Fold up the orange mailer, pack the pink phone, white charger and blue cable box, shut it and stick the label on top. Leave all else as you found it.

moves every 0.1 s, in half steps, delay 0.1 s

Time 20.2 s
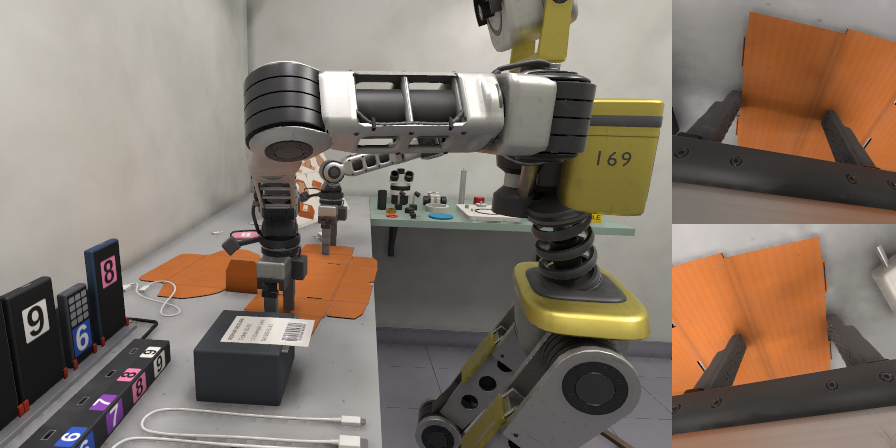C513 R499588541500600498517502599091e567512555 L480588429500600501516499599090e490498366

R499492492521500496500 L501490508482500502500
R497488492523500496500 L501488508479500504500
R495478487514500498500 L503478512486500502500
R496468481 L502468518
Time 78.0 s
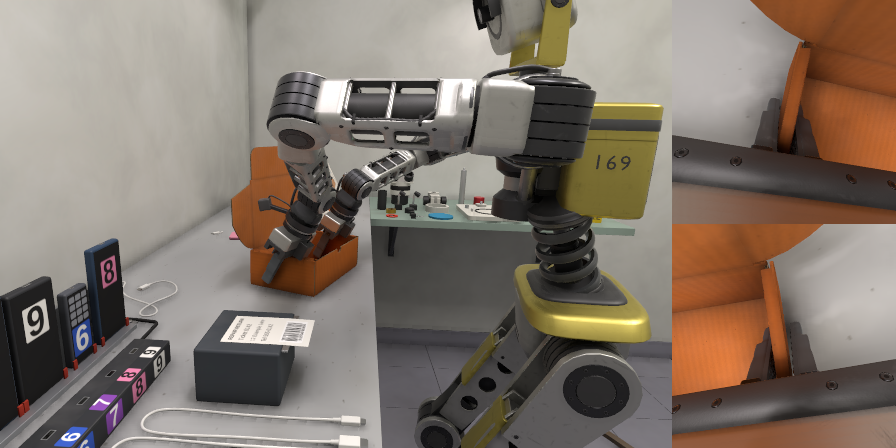C513 R492585522457588522536494593016e568516554 L468583469453587515540506591011e492497399

L498502496498498502497
hold
L496504498496498502497
L496504498
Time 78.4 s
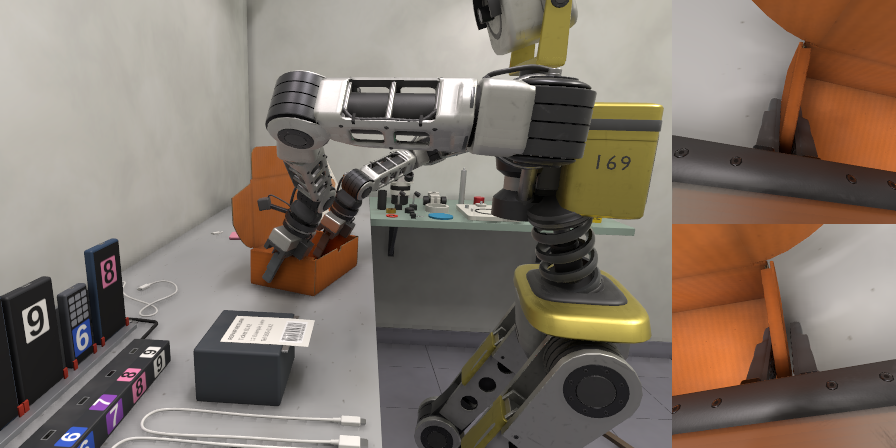C513 R492585522457588522536494593016e568516554 L468583469454587516541504591009e491497398

hold
L496508496
L496514496
L496520496
L498522496
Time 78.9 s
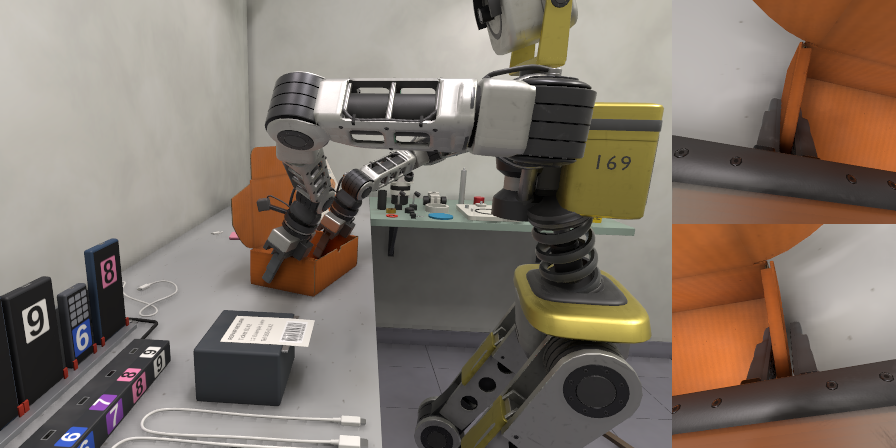C513 R492585521457588522536494593015e568516554 L468584469455587518541503591009e491498398

L498524496e506508521
L498526496e507506525
L498528496e506514521
L498530496e506516521
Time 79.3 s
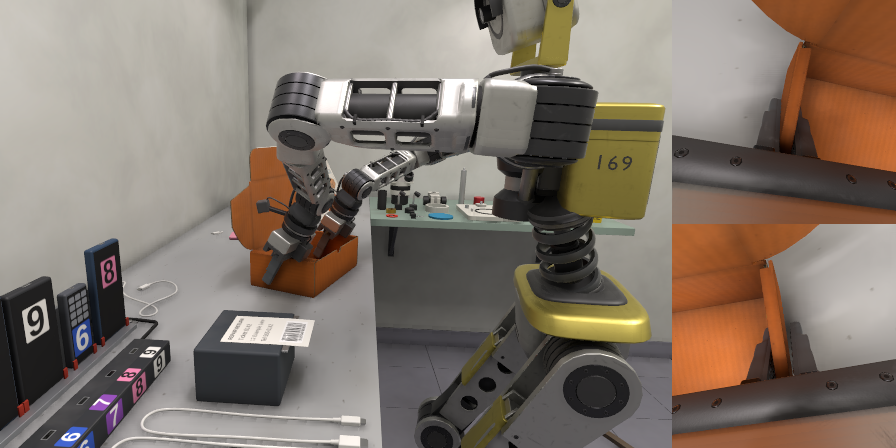C513 R492585521457588522536494593016e568516554 L468584469455587518541503591009e491498398

L498532496
L498536496
L498538496490496503505
hold
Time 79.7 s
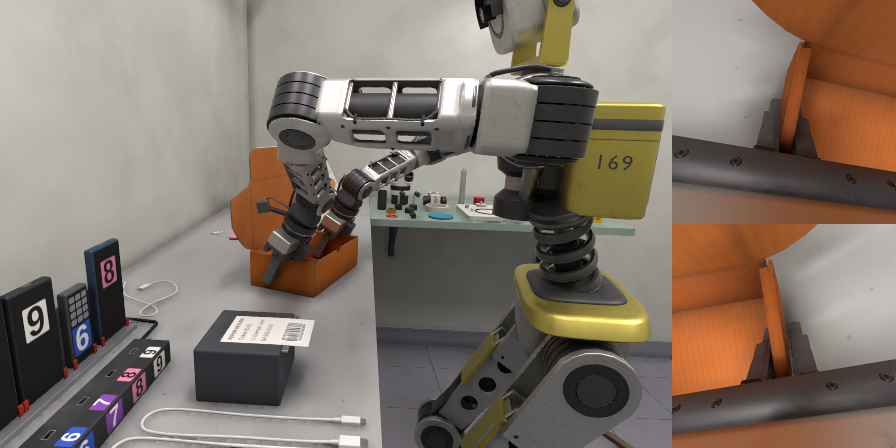C513 R492585521457588522536494593016e568516554 L468584469455587518541503591013e491498399

L496532496
L496532498495498506500
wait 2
L496528498
L496520498
L498510498
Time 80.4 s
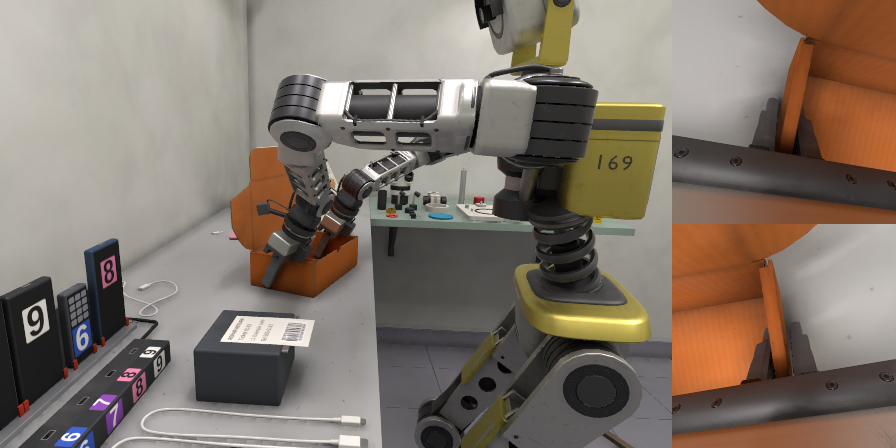C513 R492585521457588522536494593016e568516554 L468585468455588515541505591015e492498399

hold
L496510500
L498510500
hold
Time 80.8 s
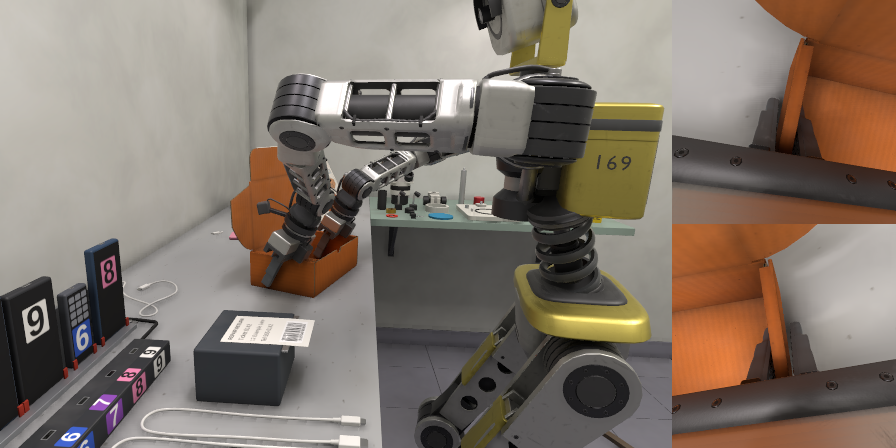C513 R492585521457588522536494593016e568516554 L468585468454588514540506591015e492498399

R498496502500500500509 L498504500500498504509
R498462502 L498470500
R500422502 L498430500
R505406490 L502406498e502436486
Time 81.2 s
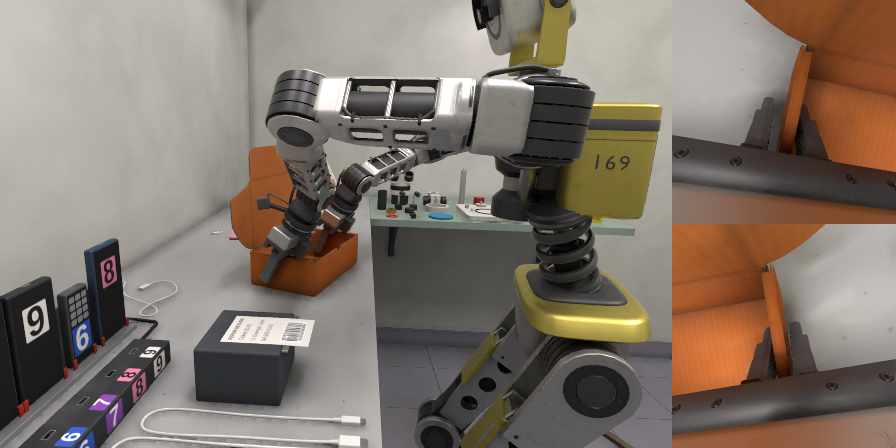C513 R492577522457588522536494593016e569513555 L468577468453587514540507592024e491493398

R508408483 L507408489
R513416469 L514428465
R521424454e480472496 L512452441
R525432440 L488476426
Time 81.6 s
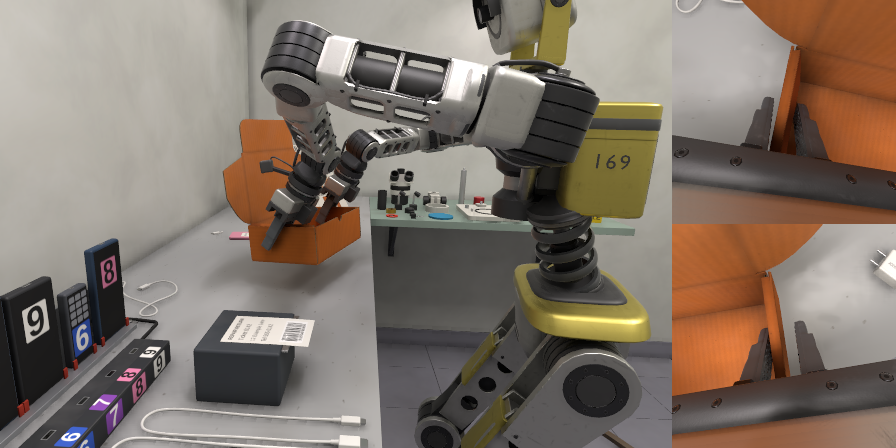C513 R495558515457588522536494593025e567506556 L470561461453587514540507592024e491481389

R529440437 L461494419498500500500e498486425
R531442437 L443506413e500496426
R536438444 L426514401e502504426
R542436448 L410522386e506506428
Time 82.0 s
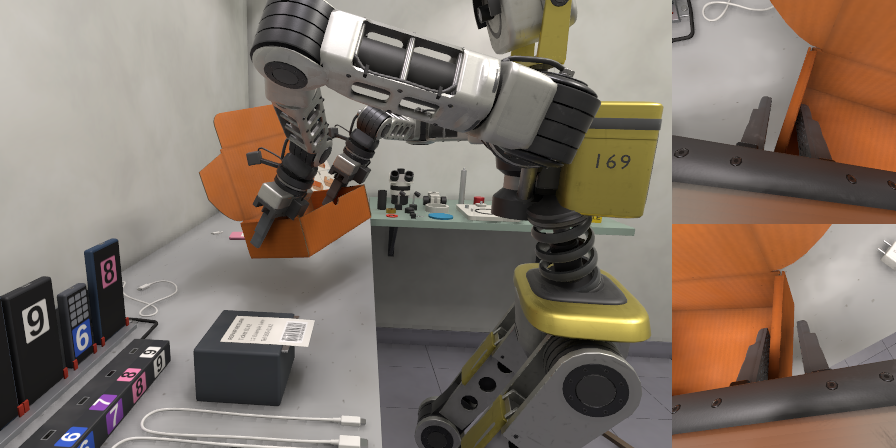C513 R500545498456587523537494593031e555502550 L465557450456587522546500589030e492479373

R500502504500500500497 L502500502500500500500e500500504
L519506528
R502510522494494501497 L509508525496496502506
hold
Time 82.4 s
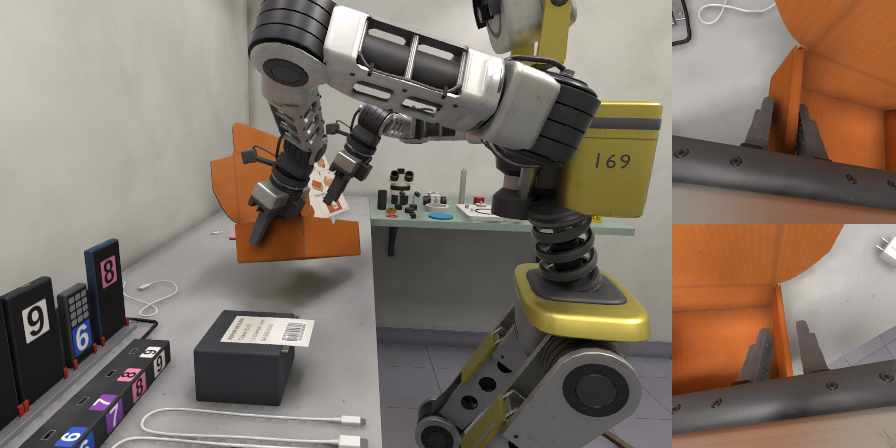C513 R500545499456587523537494593025e555502550 L466557451457587524547500588030e492479372

hold
L500500500498498502497
L500504500
L503520494500500500500
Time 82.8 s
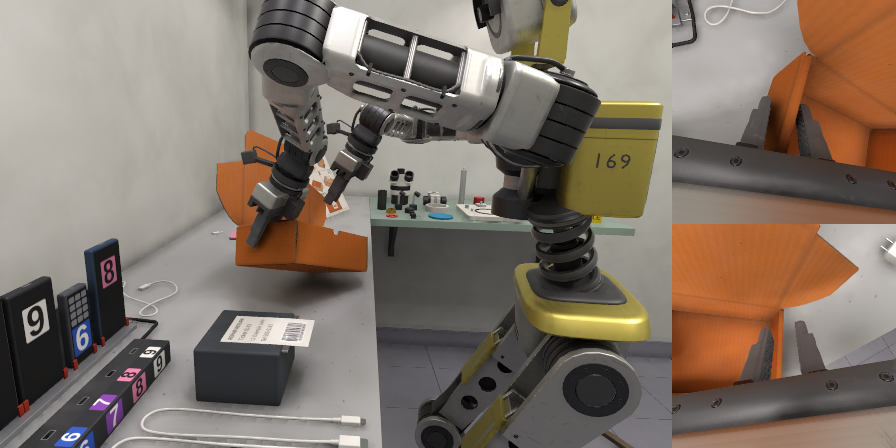C513 R500545498456587522536495593025e556502551 L466558450456587522546501589027e492479373

L501536490500502498503
L501548490
L501554490500502500500
L500552496
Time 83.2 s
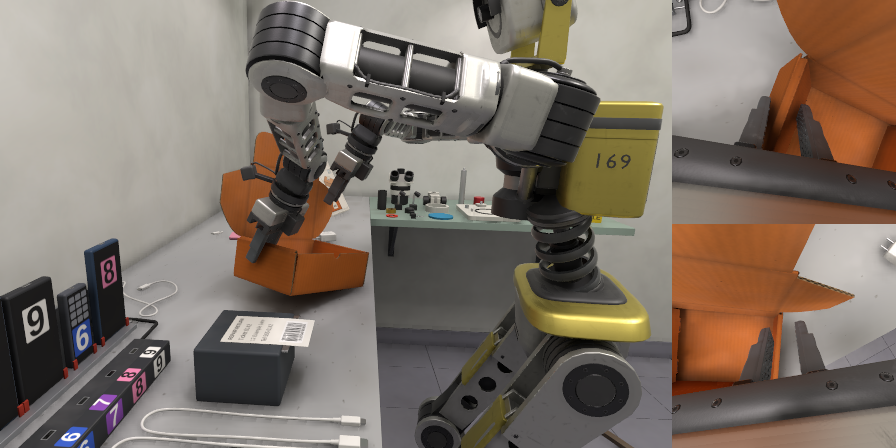C513 R499546498456587522536495593025e556502551 L466568448457587523547501588031e490485372

L498550500500502500497e495526510
L498544502500504500509e496522514
L498536504
L498528504
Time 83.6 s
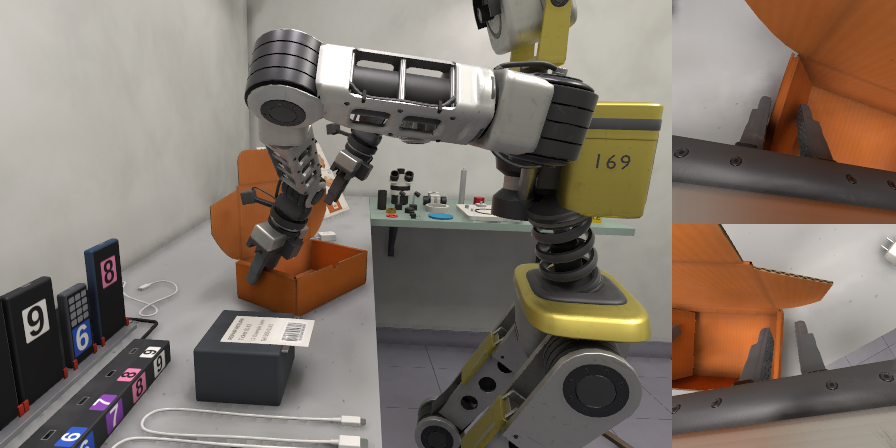C513 R500546498456587522536495593025e556503551 L465577449457587524549500587030e489491375

L500522504
L500512502
hold
hold
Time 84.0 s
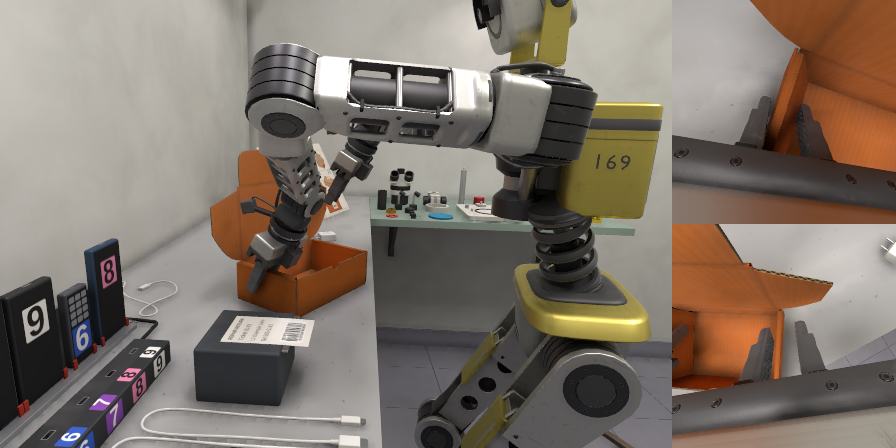C513 R499546498456587522536495593025e556503551 L465580449457587524549500587030e489493375

hold
L498502502498502500503
L497510506498512502500
L497516508496520504500
L496518502494514503497
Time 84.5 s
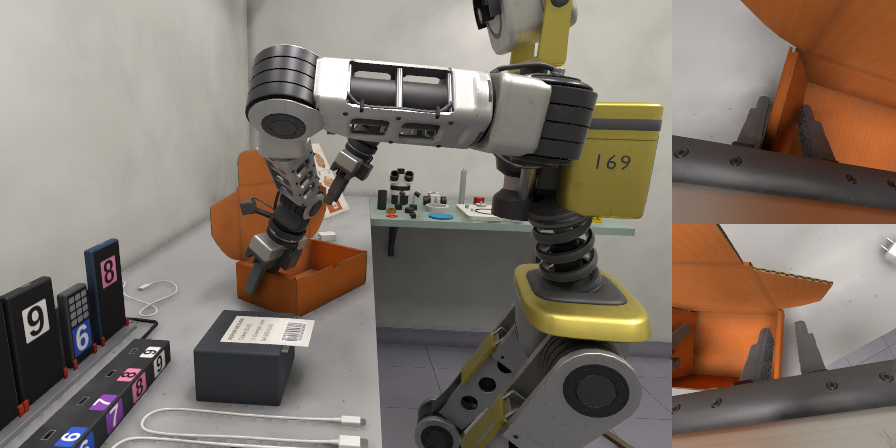C513 R500546498456587522536495593025e556503551 L465582450458587526556503583033e489493376

L494514495494506503495
L493506489496502504495e500506498
L493498489496500504495e500502496
L495496493496498502495e500498500
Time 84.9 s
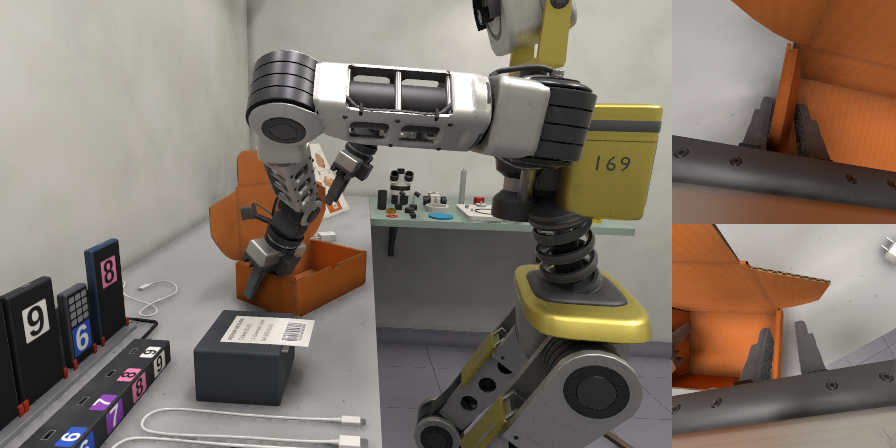C513 R500546498456587522536495593025e556503551 L464583448457587523558507581023e489494376

L496496498498498502495e500496502
L500498500500500500495e500500500
L500500500500500500495
L500500500500500500495
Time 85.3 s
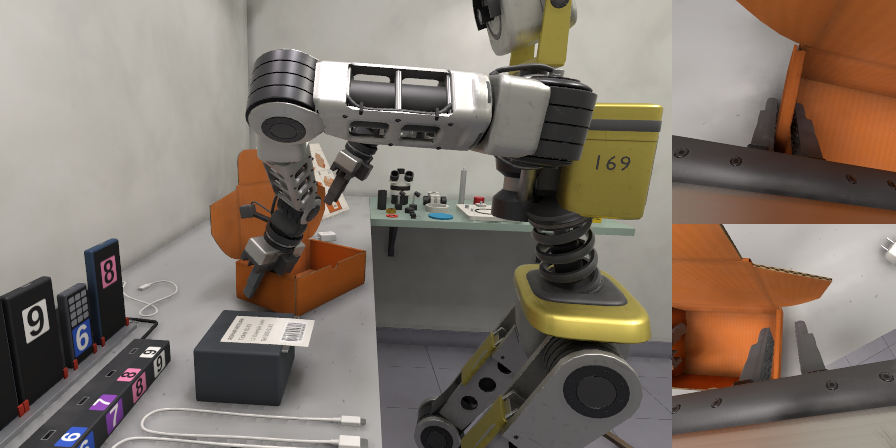C513 R499546498456587522536495593025e556503551 L463583448457587522558508581014e489494376

L500500500
hold
hold
L501500508500492502500
L506500515500486502500
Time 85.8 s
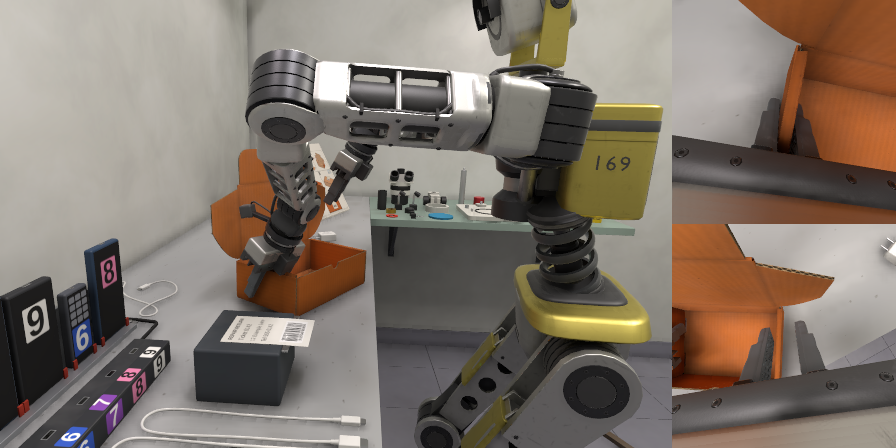C513 R499546498456587522536495593025e556503551 L463583448457587523557507582012e489494377

L510500523498482500500
L511500527498478500500
L511500527498476502500
L511500527500478502500
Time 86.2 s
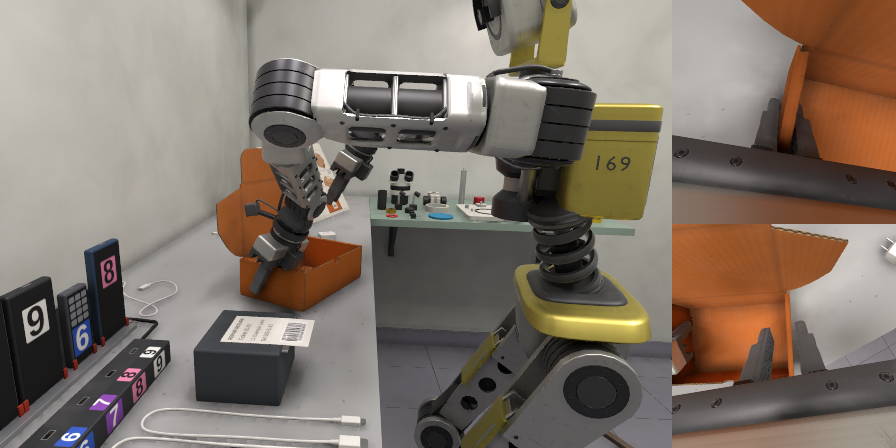C513 R499546498456587522536495593025e556503551 L465583453454587516545507589012e489497385

L512502523500480500500
L510500519498484500500
L505500513498490502500
hold
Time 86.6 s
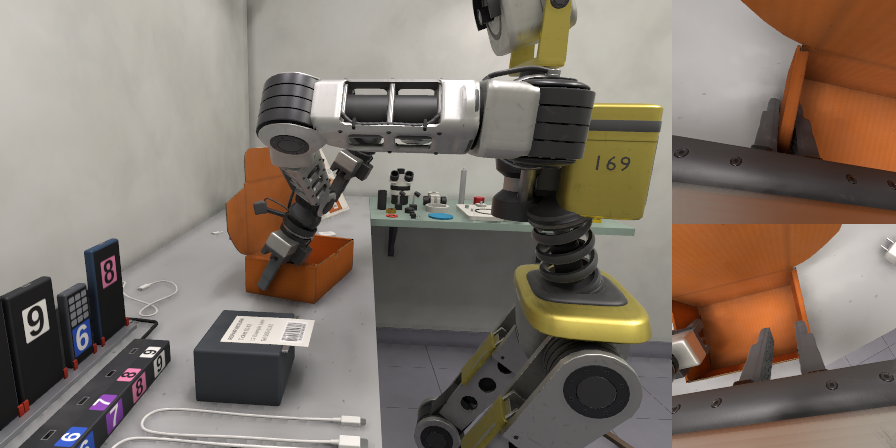C513 R499546498456587522536495593025e556503551 L468583458452587509532508594012e490499391

hold
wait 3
L498500498
hold
hold
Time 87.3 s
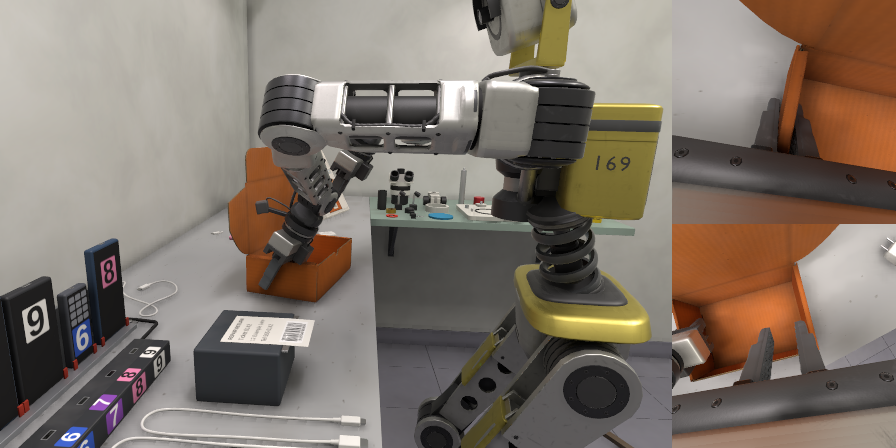C513 R499546498456587522536495593025e556503551 L468583458452587509532508595012e490499391

hold
L500500500498500500497
L500500500498500500505
hold
L498504496496498502505
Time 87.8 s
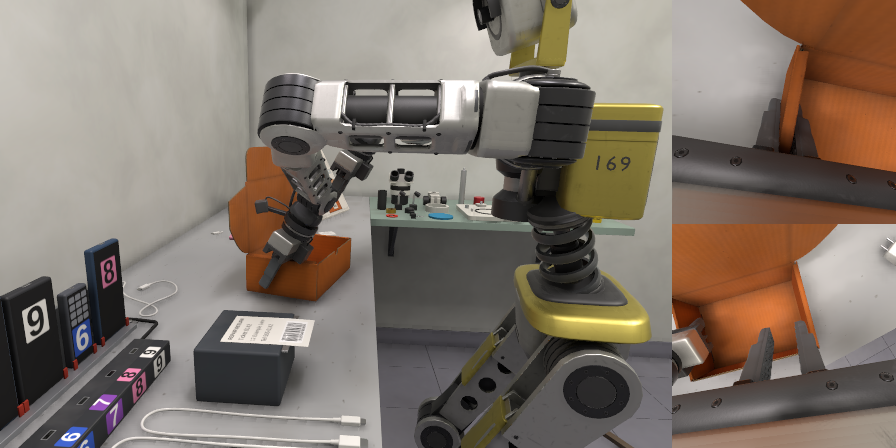C513 R500546498456587522536495593025e556503551 L468582459452587511532506595010e490499390

L496506496
L494508495494496501505
L494512495
L496518496
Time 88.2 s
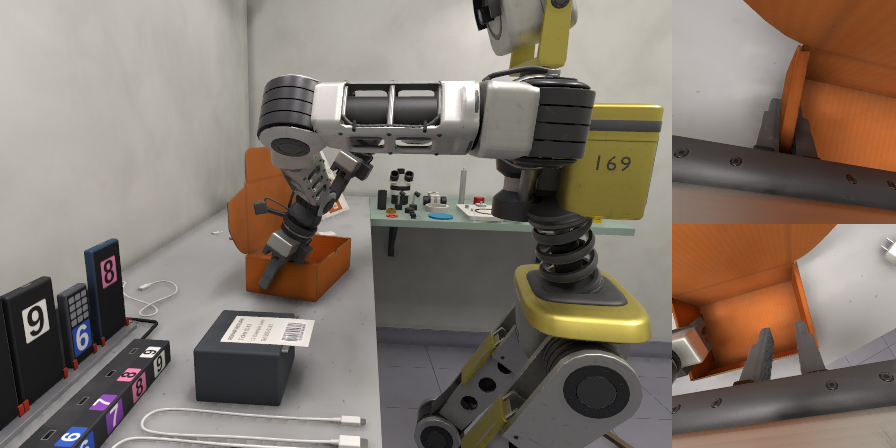C513 R500546498456587522536495593025e556503551 L467583459453587512532504595009e490499390

L496522496
L496524496e504506523
Re500494500 L496528496
hold
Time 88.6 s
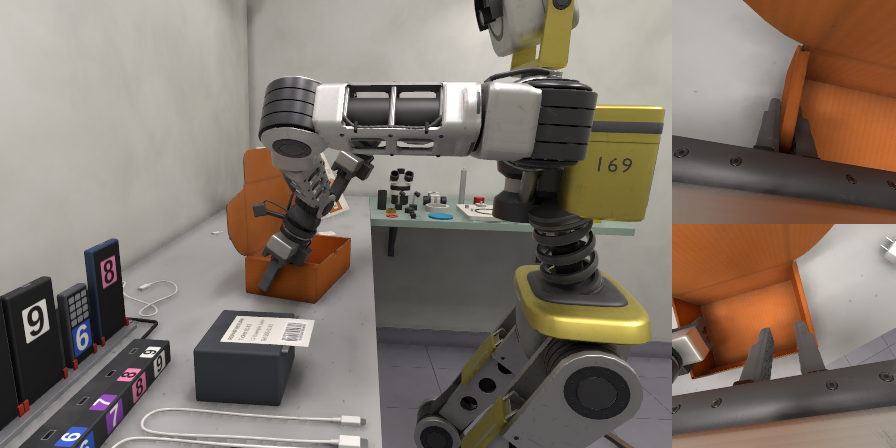C513 R500545498456587522536495593025e556503551 L467584459453587512532504595010e490499390

L496530496490496503508
L496534496
L496532496
L498534496492498501506
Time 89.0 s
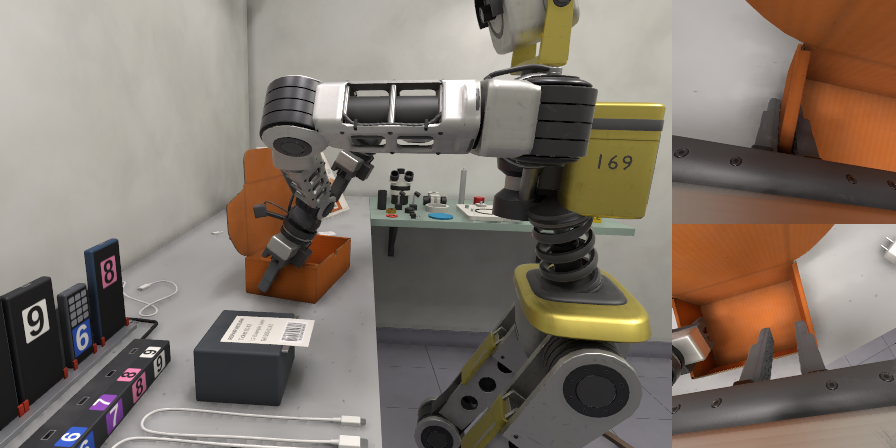C513 R500545498456587522536495593025e556502551 L467584459452587511531505595011e490499391

L498534496492498501510
L498534496
L496530496
hold
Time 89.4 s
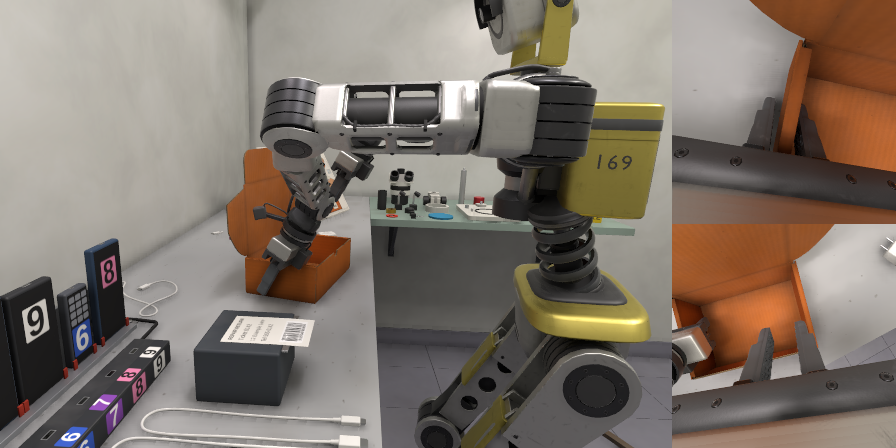C513 R500545498456587522536495593025e556502551 L467586458454588509531507595021e490500392

hold
L496528500
L496528500499498506500
hold
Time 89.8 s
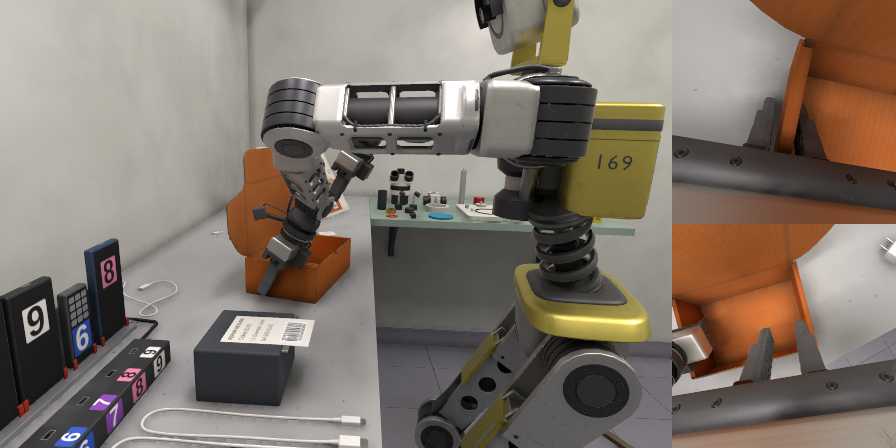C513 R500545498456587522536495593025e556502551 L467586458454588509531507595021e490500392

hold
L496528500499498506494
hold
hold
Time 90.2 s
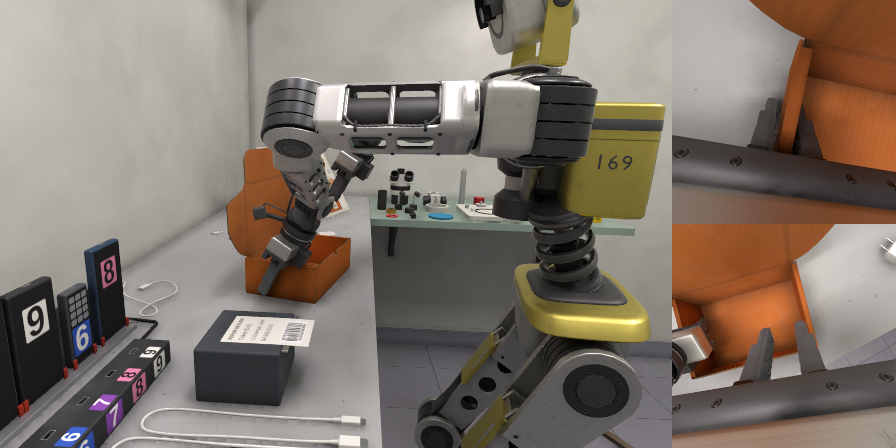C513 R500545498456587522536495593025e556502551 L467586458454588509531507595015e490500392

L496522500
L496512500
L496508500
L496506500
hold
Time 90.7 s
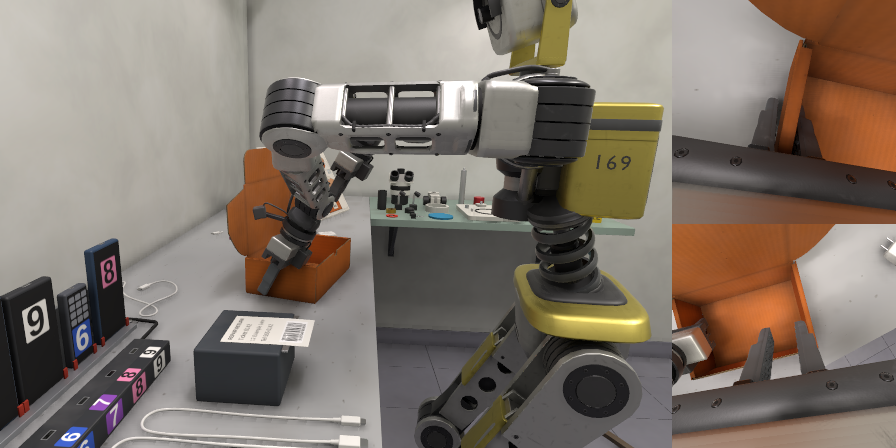C513 R500546498456587522536495593025e556502551 L467585458454588508531507595015e490500392

hold
L496508500500498504517
hold
hold
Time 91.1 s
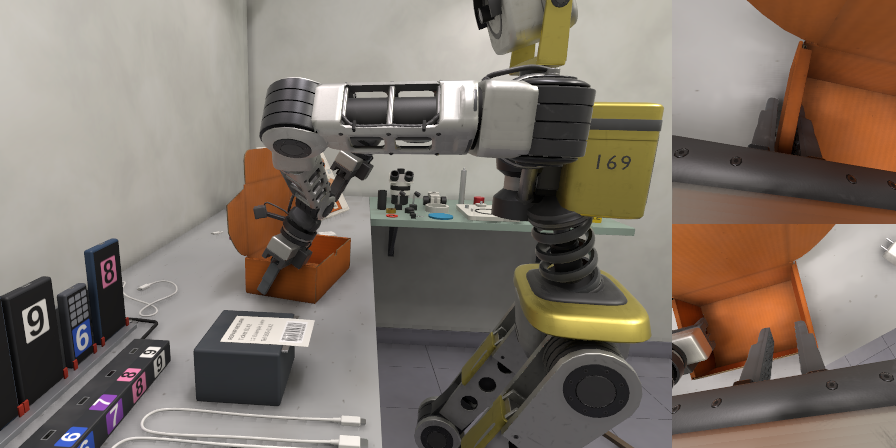C513 R500545498456587522536495593025e556502551 L467585458453588508531507595032e490500392

L498510500
L498508500
L498496500
L498484500
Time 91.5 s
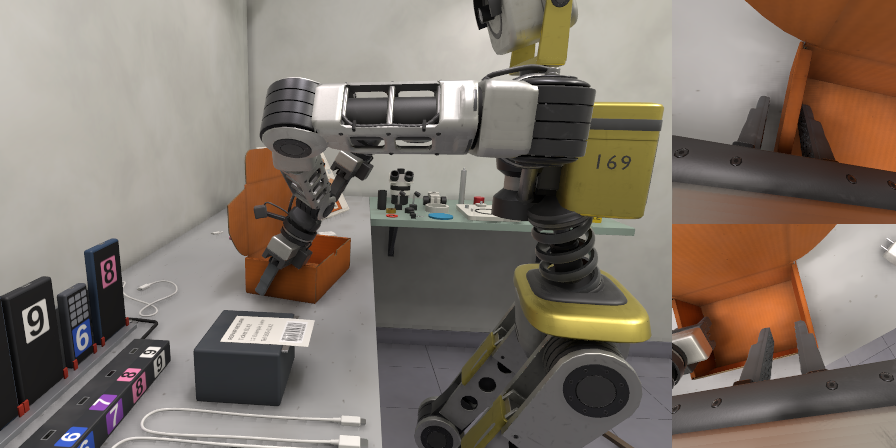C513 R500546498456587522536495593025e556502551 L467585458452588508530508595032e490499392

L498486502
L500494502
hold
hold
hold
